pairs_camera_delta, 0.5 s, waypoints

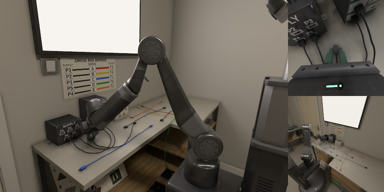R -287 223 871, -30 73 61, 82 -13 56, 19. Base. Camera 459, 2 -97 -25

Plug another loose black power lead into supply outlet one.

position x=-53 y=-39 z=-72 rotation rx=+0.4 ry=-14.3 rz=-3.4 grip=-19 | base forward=+0 left=+0 turn_left=+0.0
